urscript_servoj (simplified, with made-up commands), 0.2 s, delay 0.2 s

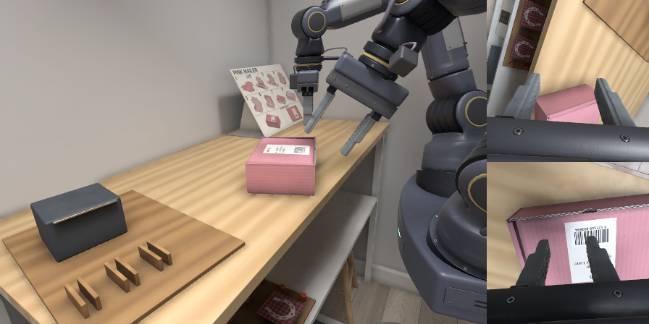R joints -30 22 2 96 -18 74 28, 405 -64 146, 0 0 -100, -19 98 0, 40. L joints -26 -22 9 133 -41 60 -32, 309 194 170, 53 9 -85, 83 15 53, 60. Torso joints 436. Base. Camera 227 693 303, 42 -85 -33, -91 -42 -6
right: servoj([-0.5228, 0.3754, 0.0280, 1.6706, -0.3217, 1.2942, 0.4823])
right: rq_move(163)
left: servoj([-0.4596, -0.3779, 0.1528, 2.3235, -0.7116, 1.0508, -0.5606])
left: rq_move(116)
set_torso([0.436])
set_base([0.000, 0.000, 0.0000])

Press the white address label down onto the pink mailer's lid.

right: servoj([-0.4064, 0.2308, -0.0195, 1.7028, -0.3290, 1.3561, 0.2953])
right: rq_move(116)
set_base([0.000, 0.000, 0.0001])
